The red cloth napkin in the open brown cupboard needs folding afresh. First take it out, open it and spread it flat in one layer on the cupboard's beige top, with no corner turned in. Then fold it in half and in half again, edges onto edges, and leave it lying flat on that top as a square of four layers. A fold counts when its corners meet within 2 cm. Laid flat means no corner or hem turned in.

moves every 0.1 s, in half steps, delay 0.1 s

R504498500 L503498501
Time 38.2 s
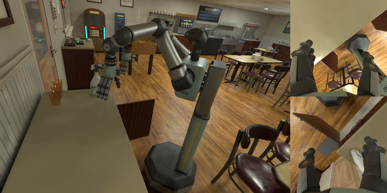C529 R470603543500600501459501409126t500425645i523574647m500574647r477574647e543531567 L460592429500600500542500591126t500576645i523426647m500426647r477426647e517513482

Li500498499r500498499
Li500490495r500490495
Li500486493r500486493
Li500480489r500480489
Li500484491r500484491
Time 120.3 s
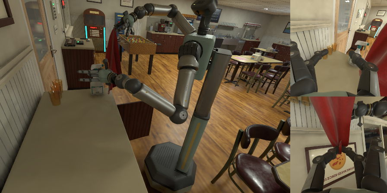C529 R455525499444547431576496436000t500495646i523589640m500509647r477578645e552487602 L431580458421508561561499579055t500537645i523398630m500464647r477398630e554608409

hold
hold
L510506483500498500500
L517514464500496500500
L523524444500494500500
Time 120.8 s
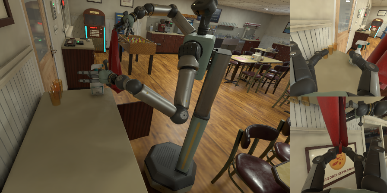C529 R454525499444547431576496436000t500495646i523589640m500509647r477578645e552487602 L431581455421509560560498580055t500538645i523398630m500465646r477398629e555608408

L527532429500492500500
L530536421500492500500
L531536418500492500500
L528534422500492500500
L526532427500492500500
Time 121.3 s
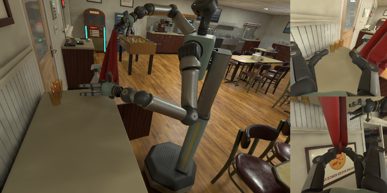C529 R455525499444547431576496436000t500495646i523589640m500509647r477578645e552487602 L438590435417509555555498584055t500538645i523398630m500465646r477398629e567608408

L521524444500494500500
L515518460500496500500
L509508481
hold
hold
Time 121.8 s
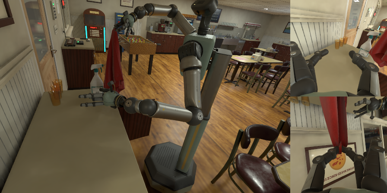C529 R455525499444547431576496436000t500495646i523589640m500509647r477578645e552488602 L442596424415509551551498586055t500538645i523398630m500465646r477398629e573608408

hold
hold
hold
hold
hold
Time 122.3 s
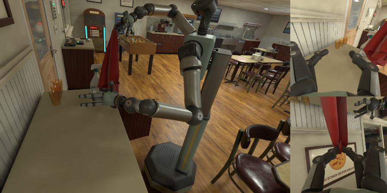C529 R455525499444547431576496436000t500495646i523589640m500509647r477578645e552488602 L442596424415509551551498586055t500538645i523398630m500465646r477398629e573608408

hold
hold
hold
hold
hold
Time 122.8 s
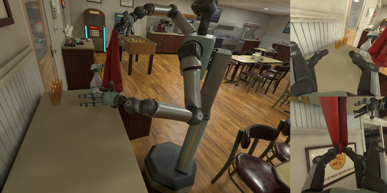C529 R455525499444547431576496436000t500495646i523589640m500509647r477578645e552488602 L442596424415509551551498586055t500538645i523398630m500465646r477398629e573608408

hold
hold
hold
hold
hold
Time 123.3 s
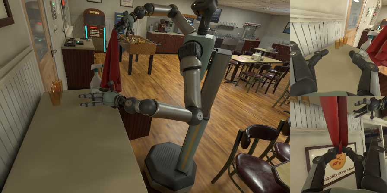C529 R455525499444547431576496436000t500495646i523589640m500509647r477578645e552488602 L442596424415509551551498586055t500538645i523398630m500465646r477398629e573608408

hold
hold
hold
hold
hold
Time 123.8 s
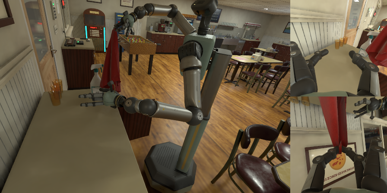C529 R455525499444547431576496436000t500495646i523589640m500509647r477578645e552488602 L442596424415509551551498586055t500538645i523398630m500465646r477398629e573608408

hold
hold
hold
hold
hold
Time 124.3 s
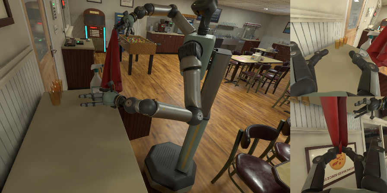C529 R455525499444547431576496436000t500495646i523589640m500509647r477578645e552488602 L442596424415509551551498586055t500538645i523398630m500465646r477398629e573608408

hold
hold
hold
hold
hold
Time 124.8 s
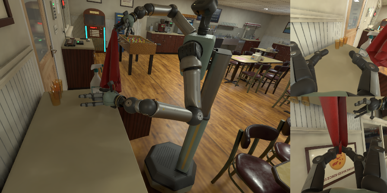C529 R455525499444547431576496436000t500495646i523589640m500509647r477578645e552488602 L442596424415509551551498586055t500538645i523398630m500465646r477398629e573608408

hold
hold
hold
hold
hold
